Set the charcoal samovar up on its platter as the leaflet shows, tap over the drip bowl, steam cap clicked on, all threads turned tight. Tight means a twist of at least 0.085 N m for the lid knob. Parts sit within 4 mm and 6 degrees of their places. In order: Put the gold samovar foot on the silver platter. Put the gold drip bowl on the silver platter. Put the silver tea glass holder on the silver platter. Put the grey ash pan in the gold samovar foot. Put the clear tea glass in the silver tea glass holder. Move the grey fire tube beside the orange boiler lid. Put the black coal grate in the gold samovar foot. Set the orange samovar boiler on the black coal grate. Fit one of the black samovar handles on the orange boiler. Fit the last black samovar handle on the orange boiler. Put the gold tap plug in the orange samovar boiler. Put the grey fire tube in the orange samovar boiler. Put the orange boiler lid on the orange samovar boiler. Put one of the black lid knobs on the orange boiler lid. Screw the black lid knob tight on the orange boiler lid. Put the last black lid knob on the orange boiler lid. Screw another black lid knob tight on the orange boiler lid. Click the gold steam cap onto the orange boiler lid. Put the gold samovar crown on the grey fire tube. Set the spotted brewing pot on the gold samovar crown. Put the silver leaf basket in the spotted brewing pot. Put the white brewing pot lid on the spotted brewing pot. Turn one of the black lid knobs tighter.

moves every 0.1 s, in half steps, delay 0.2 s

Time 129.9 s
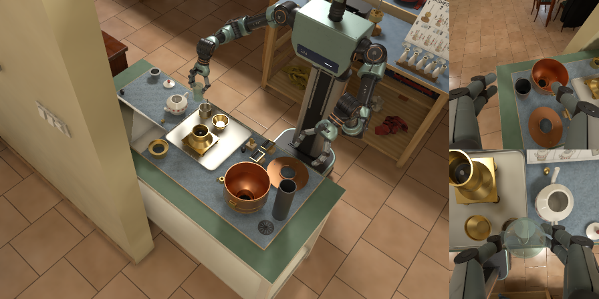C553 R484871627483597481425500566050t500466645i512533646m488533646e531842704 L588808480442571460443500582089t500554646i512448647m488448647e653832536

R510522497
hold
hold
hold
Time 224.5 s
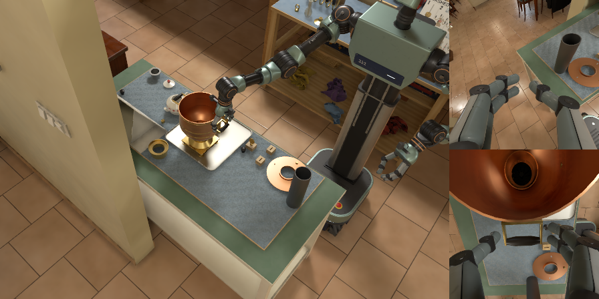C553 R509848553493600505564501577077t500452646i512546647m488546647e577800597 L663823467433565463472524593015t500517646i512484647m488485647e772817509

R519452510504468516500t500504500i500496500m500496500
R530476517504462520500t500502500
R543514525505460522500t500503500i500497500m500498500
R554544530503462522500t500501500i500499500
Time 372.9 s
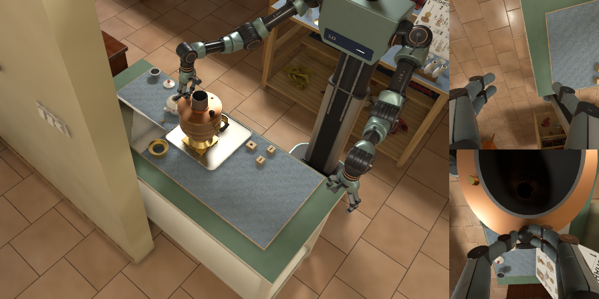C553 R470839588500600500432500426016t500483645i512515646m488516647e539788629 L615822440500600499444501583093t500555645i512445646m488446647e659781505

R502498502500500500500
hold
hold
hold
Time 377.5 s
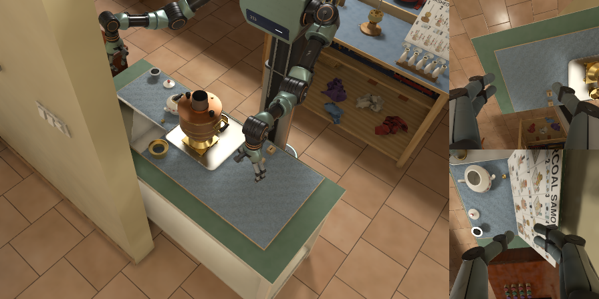C553 R385825620500600500431500428031t500475646i512523647m488523647e451785661 L531821472500600499444501583093t500555645i512445646m488446647e575781537

hold
hold
hold
hold
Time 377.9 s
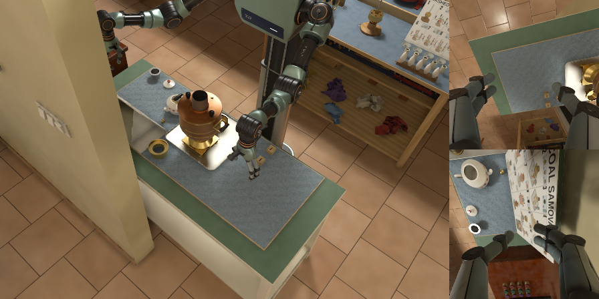C553 R384824620500600500431500428031t500475646i512523647m488523647e450785662 L530822472500600499444501583093t500555645i512445646m488446647e573781538

hold
hold
hold
hold
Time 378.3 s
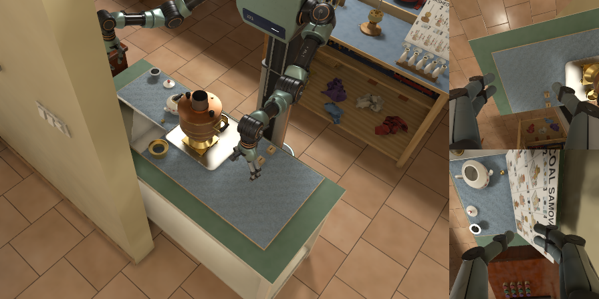C553 R383825620500600500431500428031t500475646i512523647m488523647e450784661 L529822472500600499444501583093t500555645i512445646m488446647e573781538

R508498501500502500500 L506498501
R518514498500510500500
R528534495500522500500
R539552491500534500500
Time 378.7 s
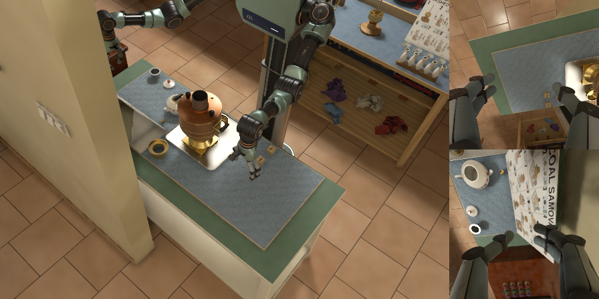C553 R384825620500600500430500429031t500475646i512523647m488523647e451786662 L529822472500600499444501583093t500555645i512445646m488446647e573781538

R549562490500542500500
R559574487500548500500
R565580486500552500500
R567584486500554502500
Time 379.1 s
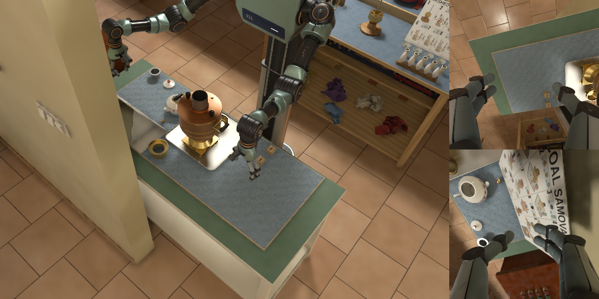C553 R393837618500600500413501450031t500475646i512523647m488523647e457796665 L529822472500600499444501583093t500555645i512445646m488446647e573781538

R567584484498556502500
R565582484498554500500
R565586486500556500500
R565586486500556500500
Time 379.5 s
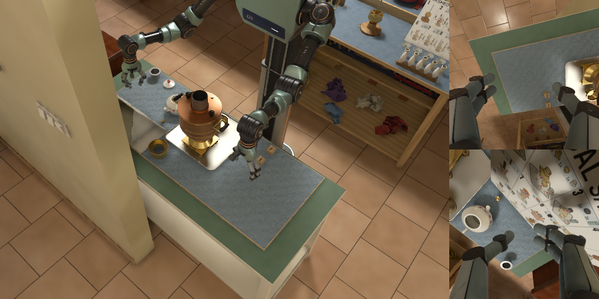C553 R407856615500600500401500489031t500475646i512523647m488523647e469806667 L529822472500600499444501583093t500555645i512445646m488446647e573781538

R563582487500554500500
R565582486500554500500
R563580487498552500500i500501500m500501500
R553568488498546500500
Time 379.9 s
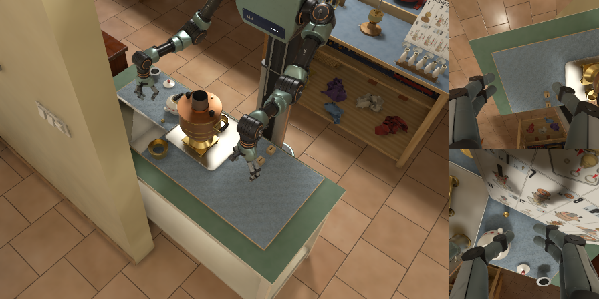C553 R421876611500600500405500531031t500475646i512524647m488523647e480813666 L529822472500600499444501583093t500555645i512445646m488446647e573781538

R545558491500538500500
R536544494500530502500
R526530497500520500500
R514516498500510500500
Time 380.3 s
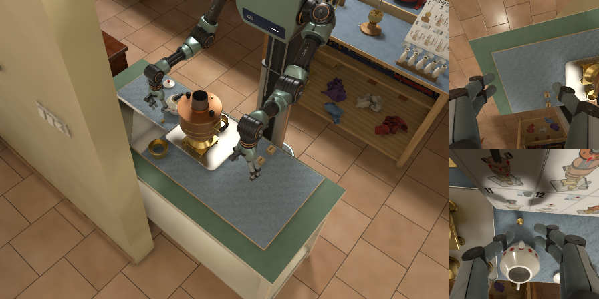C553 R432890609500600500420500560032t500475646i512524647m488524647e488816664 L530822472500600499444501583093t500555645i512445646m488446647e573780538

hold
R502498502
hold
R500502502
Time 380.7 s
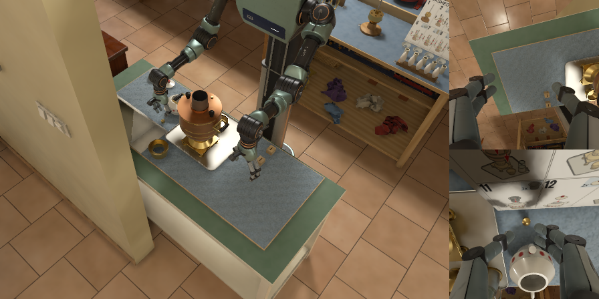C553 R434894608500600500424500565032t500475646i512524647m488524647e489817663 L529822472500600499444501583093t500555645i512445646m488446647e573780538

R498524504
R498550504498502500500
R498558504
R500556502
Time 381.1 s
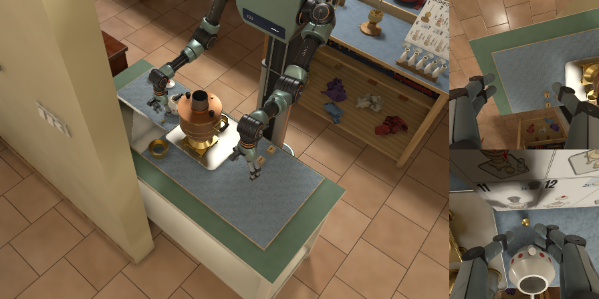C553 R434896608500600500424500565032t500475646i512524647m488524647e489816663 L530821472500600499444501583093t500555645i512445646m488446647e573780538

R500542500
R502528502
R502512504
hold
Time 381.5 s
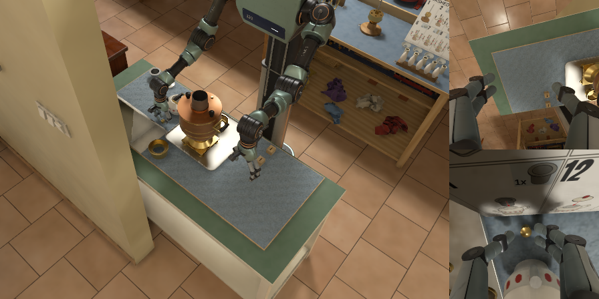C553 R434908608500600500425500566032t500475646i512524647m488524647e486814658 L529822472500600499444501583093t500555645i512445646m488446647e573780538

hold
hold
hold
R500498502
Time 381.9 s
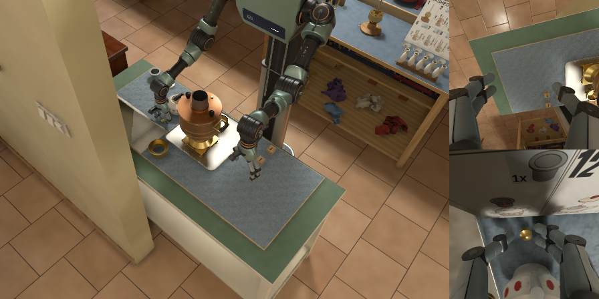C553 R434910608500600500425500566032t500475646i512524647m488524647e486814657 L530822472500600499444501583093t500555645i512445646m488446647e573781538

R498498502
hold
hold
hold
R504496500
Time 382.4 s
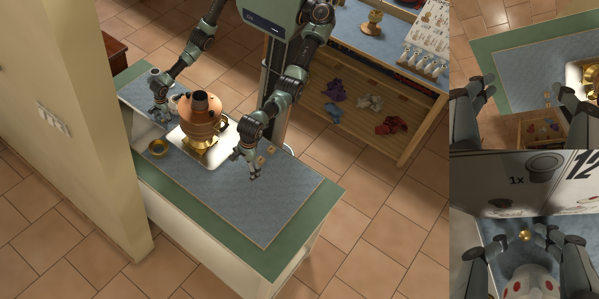C553 R433910609500600500425500566032t500475646i512524647m488524647e485814657 L529822472500600499444501583093t500555645i512445646m488446647e573780538

R504496498502498500500t500505500i500496500m500495500
R504498500i500495500m500494500
Rt500506500i500495500m500494500
Rt500506500i500495500m500494500
Rt500505500i500495500m500494500
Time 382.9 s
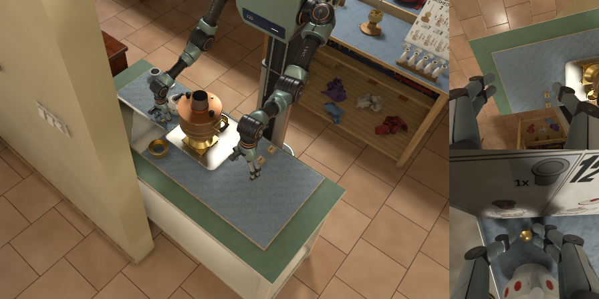C553 R434910608500600501424500565022t500480646i512520647m488519647e485813656 L529822472500600499444501583093t500555645i512445646m488446647e573781538

Rt500505500i500495500m500494500
Rt500506500i500495500m500494500
Rt500500499i500495500m500499499
Rt500500499i500498500
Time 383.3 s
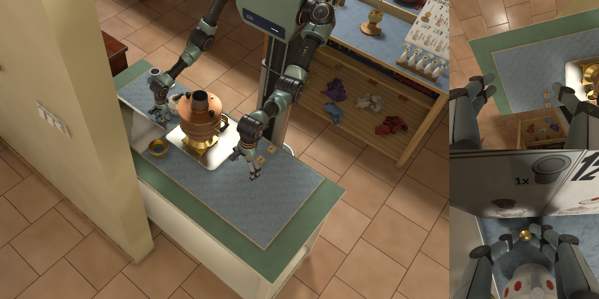C553 R434910608500600500424500565013t500485646i512515647m488515648e485813656 L529822472500600499444501583093t500555645i512445646m488446647e573781538

Rt500508497i500496498m500492497
Rt500514495i500493497m500489496
hold
Ri500493497
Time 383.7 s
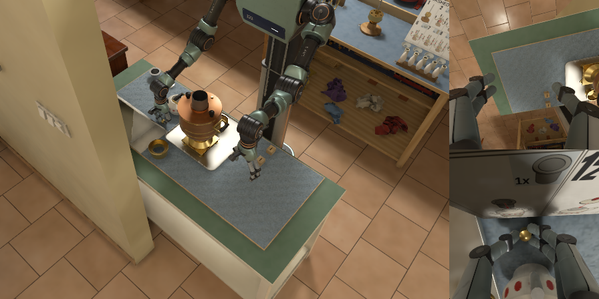C553 R434910608500600501424500565010t500486646i512513647m488514647e485813656 L529822472500600499444501583093t500555645i512445646m488446647e573781538

Rm500489497
hold
hold
R500480502
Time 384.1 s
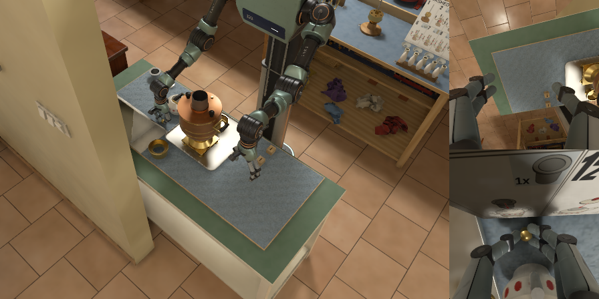C553 R434910608500600500424500565010t500487645i512513646m488514647e485813656 L529822472500600499444501583093t500555645i512445646m488446647e573781538

R497464506
R480460518
R463462532
R448454540
